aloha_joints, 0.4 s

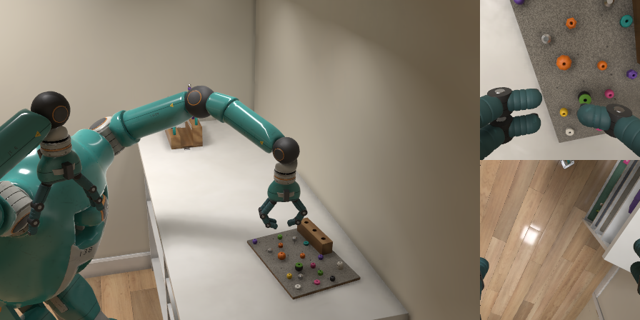R joints 170 100 -92 121 140 -115 4, 278 -284 1166, -1 0 -100, 47 88 0, 126, tips 0 -75 146, 12 74 147, -12 74 147. L joints 141 41 -136 57 -34 71 45, 647 174 931, -1 -1 -100, 92 39 -1, 28, tips 0 23 129, 12 -22 131, -12 -23 130. Torso joints 395. Base. Camera 921 -1140 1772, -26 86 -43, 96 29 0
[2.455, 0.707, -2.378, 1.002, -0.601, 1.237, 0.787, 0.22, 0.000, 0.023, 0.129, 0.012, -0.022, 0.131, -0.012, -0.023, 0.130, 2.967, 1.744, -1.603, 2.120, 2.437, -2.011, 0.064, 1.00, 0.000, -0.075, 0.146, 0.012, 0.074, 0.147, -0.012, 0.074, 0.147, 0.395, 0.000, 0.000, 0.000]

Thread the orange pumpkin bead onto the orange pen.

[2.344, 0.743, -2.261, 1.046, -0.754, 1.167, 0.864, 0.18, 0.000, 0.020, 0.128, 0.012, -0.020, 0.130, -0.012, -0.020, 0.129, 2.970, 1.743, -1.601, 2.118, 2.439, -2.013, 0.065, 1.00, 0.000, -0.075, 0.146, 0.012, 0.074, 0.147, -0.012, 0.074, 0.147, 0.394, 0.000, 0.000, 0.000]
